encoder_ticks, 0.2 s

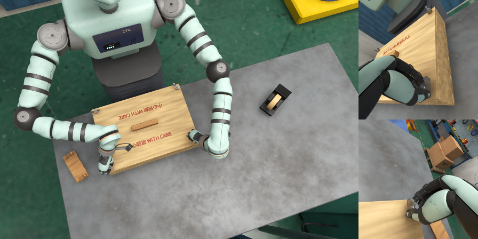R joints 74 50 -76 103 86 -117 154, 525 -200 944, 0 1 -100, 70 -71 0, 11, tips 14 28 105, 18 51 105, 4 50 106. L joints 76 36 -65 47 158 -128 -72, 524 182 946, -1 0 -100, 82 57 0, 10, tips 13 -27 104, 18 -52 105, 3 -48 105. Torso joints 290. Base. Camera 766 16 2091, -29 11 -95, 31 95 1
2892,2619,1180,3217,3024,718,3800,11,14,28,105,18,51,105,4,50,106,2910,2456,1305,2586,3849,590,1223,10,13,-27,104,18,-52,105,3,-48,105,290,0,0,2048

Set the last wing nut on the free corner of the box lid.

2891,2616,1180,3214,3024,718,3799,13,14,25,105,17,52,105,3,52,106,2909,2458,1305,2589,3849,590,1224,13,13,-25,104,17,-54,105,3,-50,105,290,0,0,2048
